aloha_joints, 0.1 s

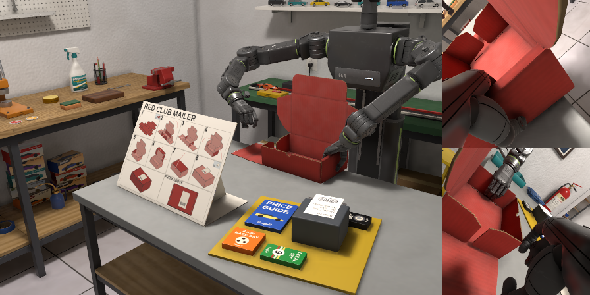R joints 73 59 -86 86 130 -47 -68, 546 -211 105, 9 26 -96, 29 92 27, 22, tips 13 16 90, 13 64 91, 5 37 62, -9 34 55, -18 33 49. L joints 99 33 -134 82 -31 38 98, 521 139 24, 0 6 -100, 3 100 6, 3, tips 13 -37 101, 14 -52 104, 4 -53 103, -11 -53 102, -24 -53 92. Torso joints 737. Base. Camera 1793 797 645, -68 -64 -36, -67 74 -4
[1.720, 0.572, -2.343, 1.430, -0.538, 0.667, 1.702, 0.04, 0.013, -0.037, 0.101, 0.014, -0.052, 0.104, 0.004, -0.053, 0.103, -0.011, -0.053, 0.102, -0.024, -0.053, 0.092, 1.280, 1.022, -1.497, 1.503, 2.276, -0.829, -1.189, 0.27, 0.013, 0.016, 0.090, 0.013, 0.064, 0.091, 0.005, 0.037, 0.062, -0.009, 0.034, 0.055, -0.018, 0.033, 0.049, 0.737, 0.000, 0.000, 0.000]

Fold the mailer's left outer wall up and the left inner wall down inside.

[1.700, 0.562, -2.344, 1.408, -0.537, 0.664, 1.700, 0.00, 0.018, -0.064, 0.083, 0.016, -0.032, 0.096, 0.004, -0.047, 0.101, -0.010, -0.048, 0.101, -0.024, -0.052, 0.092, 1.168, 1.172, -1.448, 1.604, 2.360, -0.874, -1.348, 0.31, 0.013, 0.013, 0.090, 0.013, 0.066, 0.091, 0.005, 0.037, 0.063, -0.008, 0.034, 0.055, -0.018, 0.032, 0.051, 0.736, 0.000, 0.000, 0.000]
